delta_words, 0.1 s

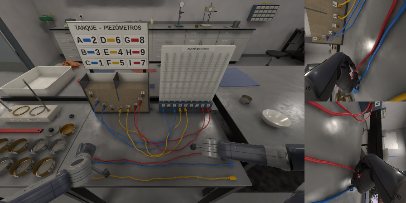R 388 617 265, 53 79 -31, 50 0 86, 0, tips 18 40 104, 20 52 105, 6 43 70, -10 40 62, -21 39 57. L -350 617 265, -61 79 5, -9 0 -100, 0, tips 17 -36 106, 19 -55 107, 6 -43 71, -10 -40 63, -21 -39 56. Base. Head 0 41. Camera 622, 0 66 75, 100 0 0

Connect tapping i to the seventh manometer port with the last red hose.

R left 7 up 20 away 10 tipnear 1 ccw 4 tipleft 2 open 1t501510495i502491496m500500497r500500497l500500498 L right 15 up 24 away 9 tipnear 2 cw 3 tipright 1t504479486i505519487m500500498r500500497l500500498 E499500
